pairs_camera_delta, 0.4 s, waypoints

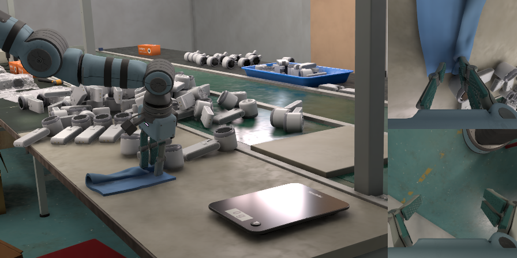R -327 193 566, 6 97 23, 29 -24 93, 120. L -93 80 1344, -9 82 57, -59 -50 63, 29. Camera 1163, -6 -97 -23

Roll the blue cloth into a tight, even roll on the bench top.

R: position x=+0 y=+0 z=+0 grip=+1 | L: position x=+7 y=+2 z=-13 rotation rx=-2.2 ry=+0.3 rz=-0.7 grip=+4
